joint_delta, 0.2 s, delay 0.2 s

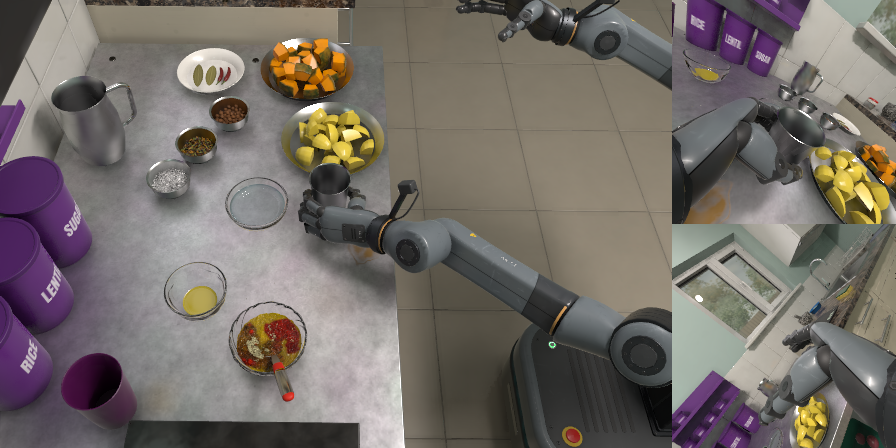R joints -33 16 30 137 -131 18 -107, 459 -360 277, 89 44 6, 44 -89 9, 96, tips 17 -13 122, 29 106 124, 6 107 125, -18 107 121. L joints 42 6 -45 58 9 -15 102, 728 -127 54, 21 -88 -42, -97 -24 0, 58, tips 17 -10 124, 27 -84 125, 6 -85 125, -16 -81 121. Torso joints 614. Camera 717 555 910, 0 -59 -81, -100 -1 1

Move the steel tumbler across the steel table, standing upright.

L499499501499498499500506t501503500i500497500m500497500r500497500
